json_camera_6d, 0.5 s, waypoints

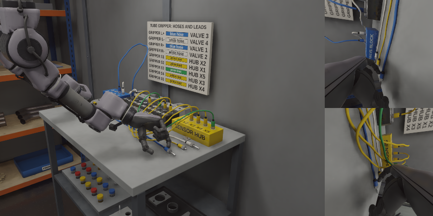R -4 133 872, 47 82 -33, 79 -23 57, 41, tips 16 8 119, 24 83 119, 5 44 74, -11 40 66, -27 38 59. L -424 -27 1340, -51 45 73, -72 26 -65, 40, tips 16 -8 118, 24 -83 120, 5 -43 74, -11 -40 66, -27 -38 59. Base. Camera 1309, 1 -95 -32
{"right": {"position": [-0.004, 0.133, 0.872], "rotation": [-0.396, 0.527, 0.752, 0.788, -0.227, 0.573], "gripper": 0.041, "thumb": [0.016, 0.008, 0.119], "index": [0.024, 0.083, 0.119], "middle": [0.005, 0.044, 0.074], "ring": [-0.011, 0.040, 0.066], "little": [-0.027, 0.038, 0.059]}, "left": {"position": [-0.424, -0.027, 1.340], "rotation": [0.482, 0.854, -0.195, -0.716, 0.255, -0.650], "gripper": 0.040, "thumb": [0.016, -0.008, 0.118], "index": [0.024, -0.083, 0.120], "middle": [0.005, -0.043, 0.074], "ring": [-0.011, -0.040, 0.066], "little": [-0.027, -0.038, 0.059]}, "base": [0.000, 0.000, 0.000]}

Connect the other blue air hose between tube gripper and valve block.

{"right": {"position": [0.004, 0.130, 0.875], "rotation": [-0.339, 0.515, 0.787, 0.801, -0.281, 0.529], "gripper": 0.019, "thumb": [0.015, 0.023, 0.108], "index": [0.023, 0.070, 0.109], "middle": [0.005, 0.044, 0.074], "ring": [-0.011, 0.040, 0.066], "little": [-0.027, 0.038, 0.059]}, "left": {"position": [-0.419, -0.032, 1.346], "rotation": [0.532, 0.835, -0.141, -0.690, 0.331, -0.644], "gripper": 0.019, "thumb": [0.015, -0.023, 0.108], "index": [0.023, -0.070, 0.109], "middle": [0.005, -0.043, 0.074], "ring": [-0.012, -0.041, 0.066], "little": [-0.027, -0.038, 0.059]}, "base": [0.000, 0.000, 0.000]}
